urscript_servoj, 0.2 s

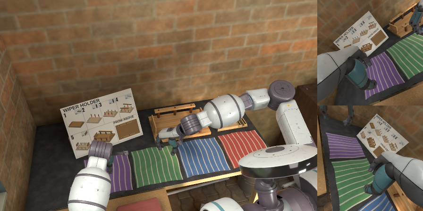R joints 145 19 -102 112 71 -60 68, 660 186 144, 0 1 -100, 82 57 0, 52, tips 21 22 153, 30 94 155, 6 94 155. L joints 48 85 5 117 80 -74 21, 640 492 183, 0 1 -100, -99 11 1, 57, tips 22 -19 153, 30 -97 155, 6 -98 154. Torso joints 291. Base. Camera -265 565 1261, 73 -26 -63, -35 -94 -1
servoj([2.5310, 0.3305, -1.7781, 1.9489, 1.2355, -1.0394, 1.1786]) # right
rq_move(144) # right
set_thumb([0.021, 0.022, 0.153]) # right
set_index([0.030, 0.094, 0.155]) # right
set_middle([0.006, 0.094, 0.155]) # right
servoj([0.8395, 1.4797, 0.0919, 2.0418, 1.3952, -1.2905, 0.3657]) # left
rq_move(132) # left
set_thumb([0.022, -0.019, 0.153]) # left
set_index([0.030, -0.097, 0.155]) # left
set_middle([0.006, -0.098, 0.154]) # left
set_torso([0.291])
set_base([0.000, 0.000, 0.0000])

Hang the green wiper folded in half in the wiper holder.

servoj([2.5347, 0.3261, -1.7848, 1.9575, 1.2071, -1.0679, 1.2441]) # right
set_thumb([0.022, 0.022, 0.153]) # right
set_index([0.030, 0.094, 0.154]) # right
servoj([0.9847, 1.4631, -0.0623, 2.0491, 1.3820, -1.2781, 0.3751]) # left
rq_move(140) # left
set_thumb([0.022, -0.021, 0.153]) # left
set_index([0.030, -0.095, 0.155]) # left
set_middle([0.006, -0.094, 0.154]) # left
set_torso([0.290])
set_base([0.000, 0.000, 0.0003])
